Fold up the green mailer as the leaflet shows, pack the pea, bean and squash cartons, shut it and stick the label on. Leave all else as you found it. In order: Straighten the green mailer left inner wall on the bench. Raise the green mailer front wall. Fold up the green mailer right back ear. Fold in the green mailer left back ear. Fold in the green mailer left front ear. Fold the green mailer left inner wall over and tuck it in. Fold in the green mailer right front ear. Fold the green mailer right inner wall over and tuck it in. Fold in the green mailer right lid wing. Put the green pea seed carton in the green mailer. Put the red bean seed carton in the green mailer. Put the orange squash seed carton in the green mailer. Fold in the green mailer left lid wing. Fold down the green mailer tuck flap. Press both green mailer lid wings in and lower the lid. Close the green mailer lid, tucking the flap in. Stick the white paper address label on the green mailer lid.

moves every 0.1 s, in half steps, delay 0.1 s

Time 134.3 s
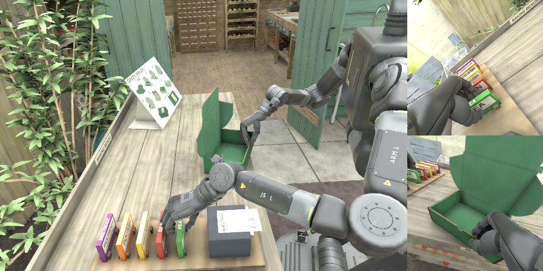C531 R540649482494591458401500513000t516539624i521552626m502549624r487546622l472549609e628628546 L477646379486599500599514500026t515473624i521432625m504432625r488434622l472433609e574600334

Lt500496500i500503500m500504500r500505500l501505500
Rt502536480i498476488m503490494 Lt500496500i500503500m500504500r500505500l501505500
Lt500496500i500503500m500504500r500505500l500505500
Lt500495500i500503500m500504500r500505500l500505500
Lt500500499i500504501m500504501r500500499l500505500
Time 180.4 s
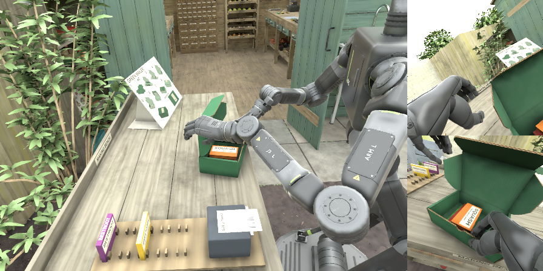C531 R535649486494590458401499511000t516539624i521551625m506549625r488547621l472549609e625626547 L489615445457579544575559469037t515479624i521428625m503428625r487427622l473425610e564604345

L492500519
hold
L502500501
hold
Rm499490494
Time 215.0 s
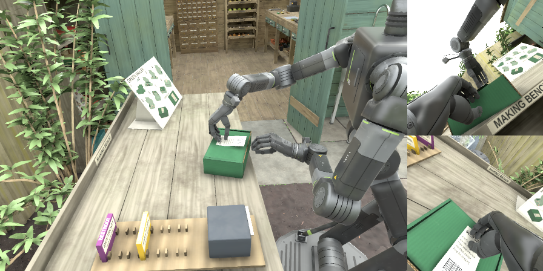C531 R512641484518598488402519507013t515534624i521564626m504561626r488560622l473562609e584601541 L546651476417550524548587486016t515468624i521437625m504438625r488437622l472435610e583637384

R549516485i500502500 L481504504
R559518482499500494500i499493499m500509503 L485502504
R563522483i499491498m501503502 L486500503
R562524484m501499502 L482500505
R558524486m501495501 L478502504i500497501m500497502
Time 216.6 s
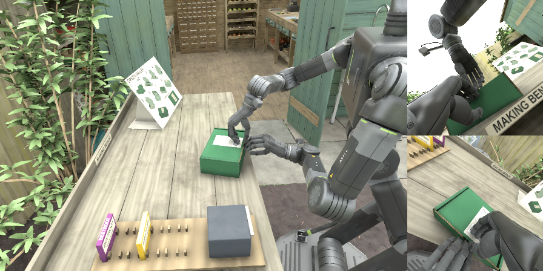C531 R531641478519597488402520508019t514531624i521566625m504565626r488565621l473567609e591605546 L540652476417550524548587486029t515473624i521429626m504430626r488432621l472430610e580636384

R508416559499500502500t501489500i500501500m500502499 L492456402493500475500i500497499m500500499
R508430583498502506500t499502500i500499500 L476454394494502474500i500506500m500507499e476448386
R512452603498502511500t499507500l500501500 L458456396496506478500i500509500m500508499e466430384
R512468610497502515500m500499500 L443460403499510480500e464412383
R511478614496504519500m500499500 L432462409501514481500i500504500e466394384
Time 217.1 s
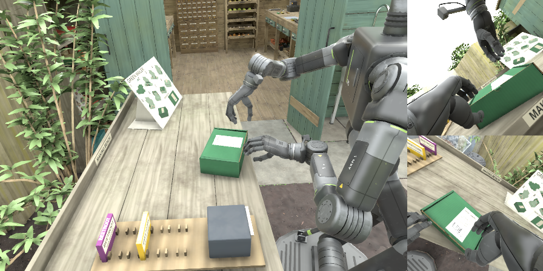C531 R532624494515598487402517508039t516518624i521572625m504573625r488572621l473574609e596597558 L537643454428565523562576481039t515478624i521424625m504426626r488427621l472426610e576626360

R511484614497504522500 L425460415502516480500m500501500
R513488616497504525500 L421456417502514480500
R513492616497502525500 L421450421500512478500
R511496590498502520500 L420442430497510476500
R506498548 L417436440495510475500
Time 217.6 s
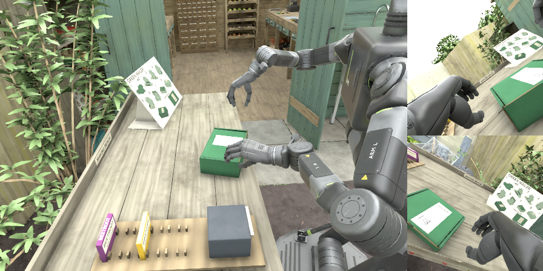C531 R534621523496599484401497511036t516521624i521572625m504572625r488572621l473574609e623592575 L519633433444577532572564473036t515478624i521428625m504428625r488427621l472426610e571596334

R501500513 L432444458496508481500
L463468477
hold
hold
hold
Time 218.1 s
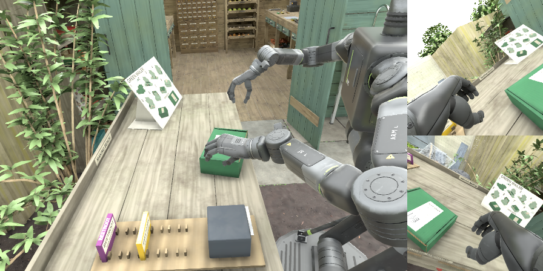C531 R535621529491598484401493511036t516521624i521572625m504572625r488572621l473574609e629590577 L506623424457584533578553467036t515478624i521428625m504428625r488427621l472426610e571580327

hold
hold
L503500499
R501498498 L504500501
R501498498 L504498501
L504498501
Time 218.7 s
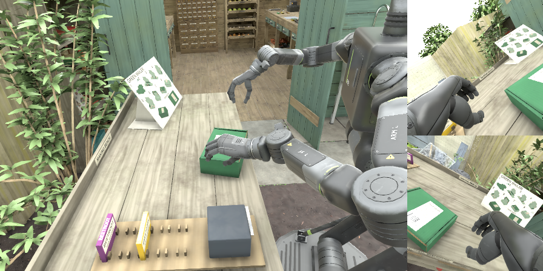C531 R535621529491598484401493511036t516521624i521572625m504572625r488572621l473574609e628590577 L507623424456584533578553467036t515478624i521428625m504428625r488427621l472426610e571580327

hold
hold
hold
hold
hold
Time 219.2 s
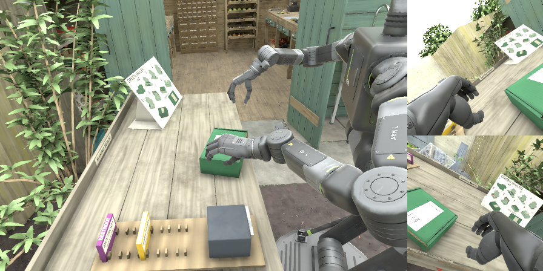C531 R535621529491598484401493511036t516521624i521572625m504572625r488572621l473574609e628590577 L507623424456584533578553467036t515478624i521428625m504428625r488427621l472426610e571580327

hold
hold
hold
hold
hold
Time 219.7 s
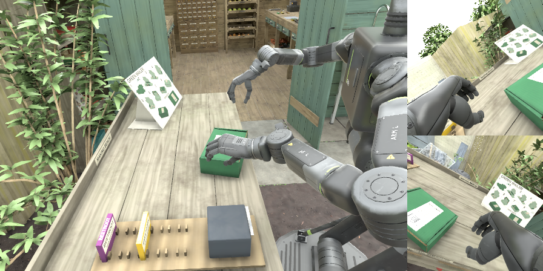C531 R535621529491598484401493511036t516521624i521572625m504572625r488572621l473574609e628590577 L507623424456584533578553467036t515478624i521428625m504428625r488427621l472426610e571580327

done
